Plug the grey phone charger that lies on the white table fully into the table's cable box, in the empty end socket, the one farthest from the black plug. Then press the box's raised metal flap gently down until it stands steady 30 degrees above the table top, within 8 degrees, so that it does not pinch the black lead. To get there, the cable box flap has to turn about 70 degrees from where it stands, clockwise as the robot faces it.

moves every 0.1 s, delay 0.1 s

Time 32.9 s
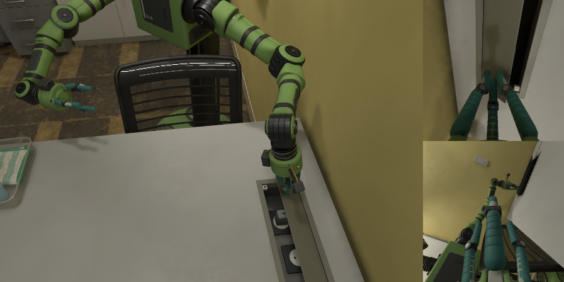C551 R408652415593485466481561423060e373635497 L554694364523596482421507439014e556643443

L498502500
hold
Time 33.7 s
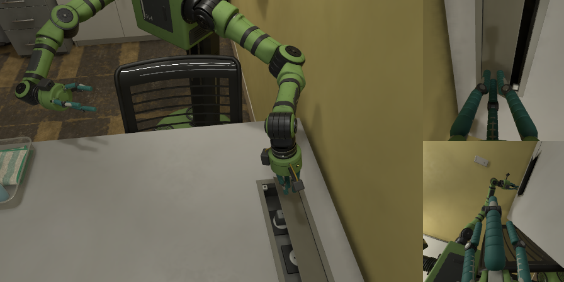C551 R408652415593485466481561423060e373635497 L554691365522596482421507439019e556643443

L496446511500500500540
L491445513500500500540
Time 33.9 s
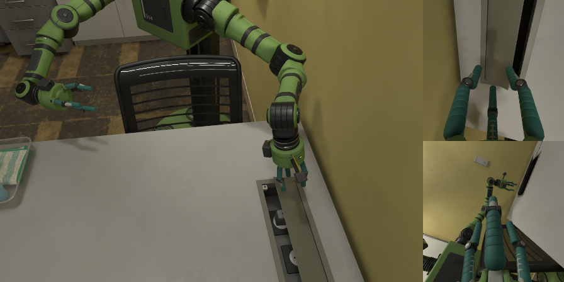C551 R408652415593485466481561423060e373635497 L554683366522596482421507439064e557642443

L489453512501500499533
L489464510
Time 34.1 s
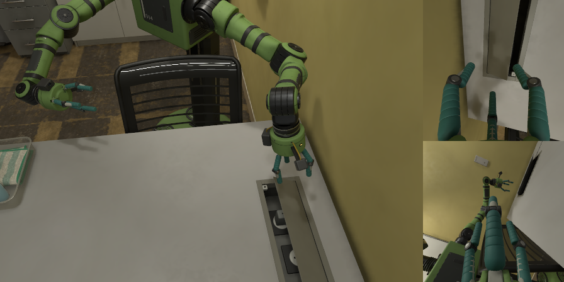C551 R408652415593485466481561423060e373635497 L553674368522596481421506439087e557641443

L493479506
hold
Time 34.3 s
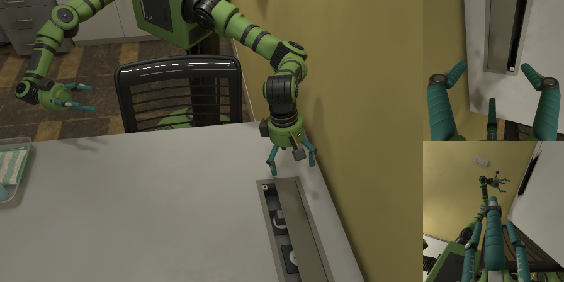C551 R408652415593485466481561423060e373635497 L551668370522596482421507439100e557639443

L499498501
hold
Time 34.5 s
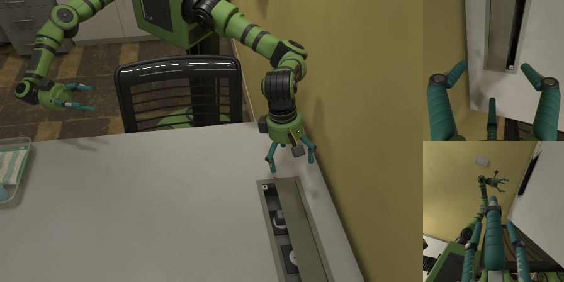C551 R408652415593485466481561423060e373635497 L551666370523596482421508439100e557638442

hold
hold
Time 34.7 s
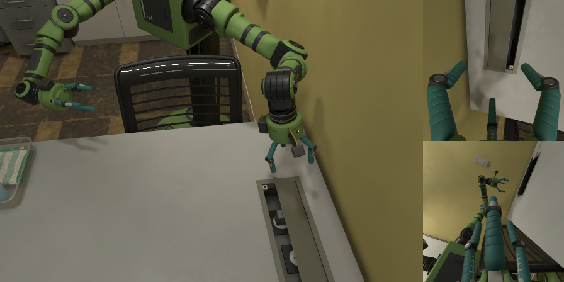C551 R408652415593485466481561423060e373635497 L550667370523596483421508439100e557638442

hold
hold
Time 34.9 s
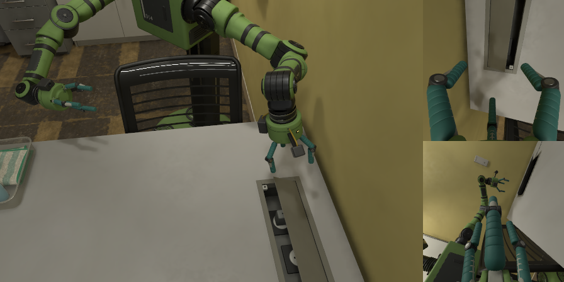C551 R408652415593485466481561423060e373635497 L550666370523596483421508439100e557638442

hold
hold
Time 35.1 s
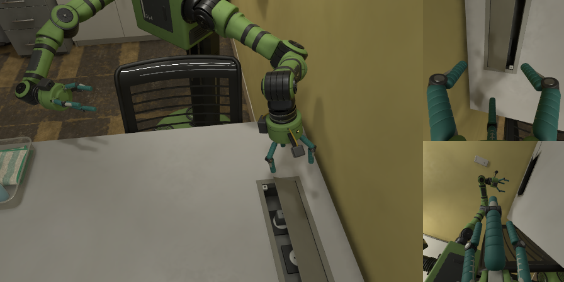C551 R408652415593485466481561423060e373635497 L550667370523596483421508439100e557638442

done
